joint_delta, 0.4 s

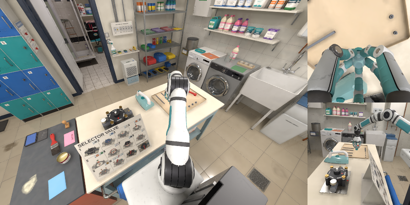R joints 39 56 64 -1 60 -137, 590 -437 122, -1 -1 -100, -14 99 -1, 21, tips 0 -19 145, 18 -6 145, 11 14 145, -10 15 145, -17 -6 145. Torso joints 767. Base. Head -33 44. Camera 11 138 856, 59 -39 -70, -55 -83 0

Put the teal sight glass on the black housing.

R432390660501454397485t500517490i476508484m484480483r514480484l524507484 B500500500
